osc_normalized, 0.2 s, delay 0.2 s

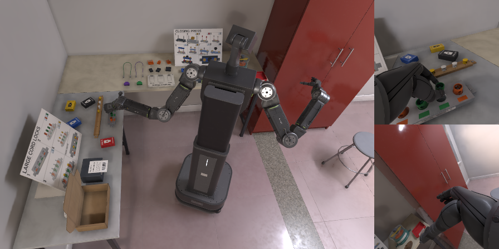R 345 -460 366, 66 68 -32, 72 -70 1, 81, tips 13 -10 103, 18 89 104, 3 90 105, -11 90 102, -24 88 86. L -48 752 45, 44 25 -86, 47 -88 -2, 3, tips 13 -28 104, 13 -50 105, 5 -37 56, -8 -35 51, -18 -34 46. Base. Camera -1031 -50 1309, 63 15 -77, 30 -95 6

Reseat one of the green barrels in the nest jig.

[0.000, 0.000, 0.000, 0.000, 0.000, 0.000, -1.00, 0.000, 0.000, 0.000, 0.000, 0.000, 0.000, 0.000, 0.000, 0.000, 0.000, 0.000, 0.000, 0.000, 0.000, 0.000, -0.002, 0.000, -0.001, -0.021, 0.039, 0.001, 1.00, 0.000, 0.000, 0.000, 0.000, 0.000, 0.000, 0.000, 0.000, 0.000, 0.000, 0.000, 0.000, 0.000, 0.000, 0.000, 0.000, 0.000, 0.000]
